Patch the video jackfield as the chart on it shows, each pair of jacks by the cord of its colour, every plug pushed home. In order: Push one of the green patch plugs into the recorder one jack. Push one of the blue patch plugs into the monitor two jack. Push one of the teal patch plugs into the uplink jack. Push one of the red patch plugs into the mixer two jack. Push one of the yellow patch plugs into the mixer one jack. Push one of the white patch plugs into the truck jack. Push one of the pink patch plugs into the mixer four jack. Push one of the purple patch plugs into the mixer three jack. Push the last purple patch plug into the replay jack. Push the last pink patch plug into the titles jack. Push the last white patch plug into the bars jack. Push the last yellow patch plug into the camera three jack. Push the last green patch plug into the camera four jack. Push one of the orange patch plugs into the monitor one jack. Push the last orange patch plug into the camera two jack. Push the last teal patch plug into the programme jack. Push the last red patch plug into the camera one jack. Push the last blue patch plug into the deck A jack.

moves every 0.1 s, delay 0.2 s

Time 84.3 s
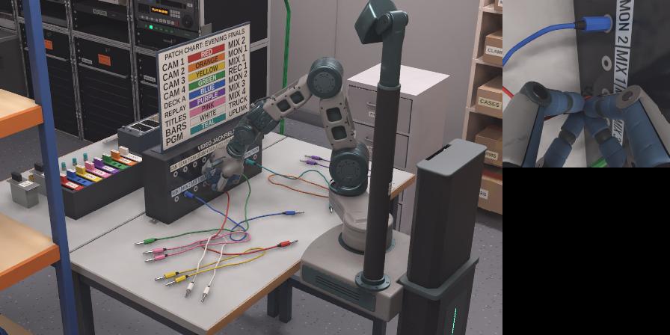C525 R473768787460584536502462592005t500484654i509500652m500509652r486500655e552667749

R495500503501500501500
R496500503502500502500
R495499504502500503500
R494499505503500504500
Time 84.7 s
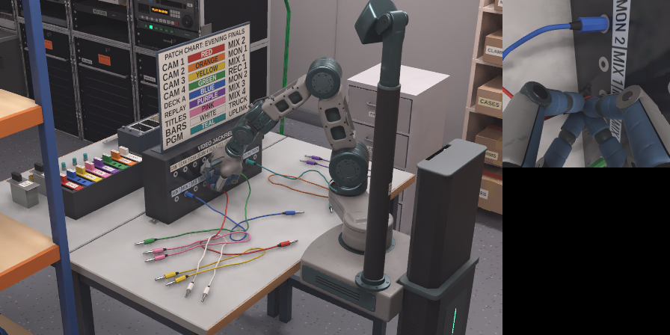C525 R472768787460584537503461592005t500484654i509500652m500509652r486500655e551668749

R495500505504500505500
R495500504504500506500
R493499505504500505500
R492499506503500504500
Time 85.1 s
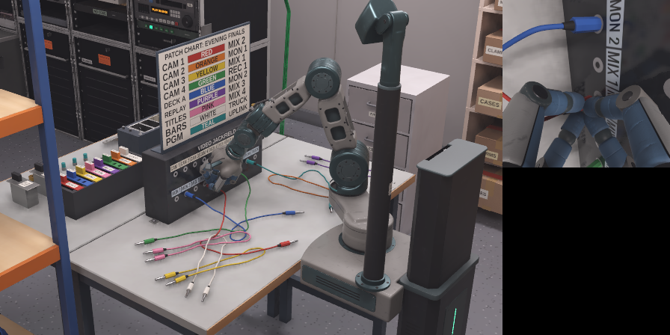C525 R470768788455580540505458590005t500484654i509500652m500509652r486500655e550668749

R490499507501500502500
R490499509
R491499508500500500500
R492499506499500499500
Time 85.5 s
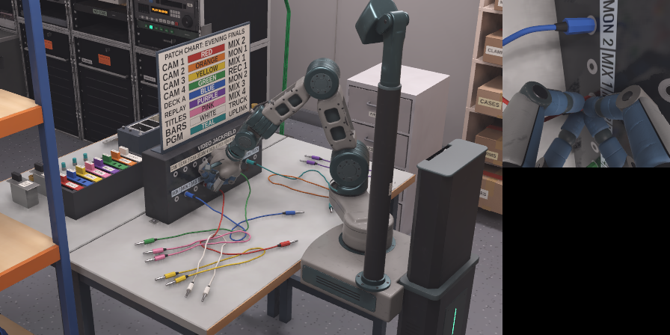C525 R468768790454579541505457590005t500484654i509500652m500509652r486500655e549668749

hold
R493500505
hold
hold
